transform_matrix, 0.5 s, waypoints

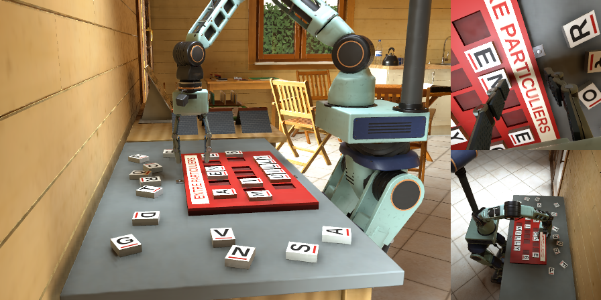R 494 19 56, -1 0 -100, 100 -6 -1, 66. Base. Camera 550 1231 359, -12 -97 -23, -99 12 0
matrix: 0.061 0.998 -0.011 0.494 0.998 -0.061 0.001 0.019 0.000 -0.011 -1.000 0.056; gripper: 0.066
base: 0.000 0.000 0.000

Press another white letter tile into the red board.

matrix: 0.189 0.982 -0.006 0.640 0.982 -0.189 0.003 -0.001 0.002 -0.007 -1.000 0.047
